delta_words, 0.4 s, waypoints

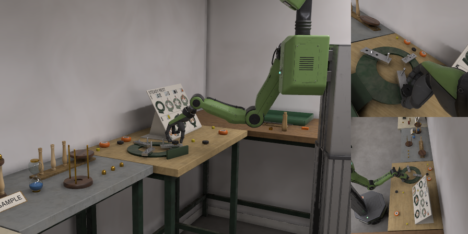R 3 492 2009, -1 99 -11, -91 3 41, 44, tips 15 17 125, 24 77 125, 6 76 126, -10 40 66. Base. Camera 537, 0 18 98, 100 -1 0

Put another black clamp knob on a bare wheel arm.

R left 1 up 32 cw 1 open 1t500500500i500500501m500500500r500500499 B500500500
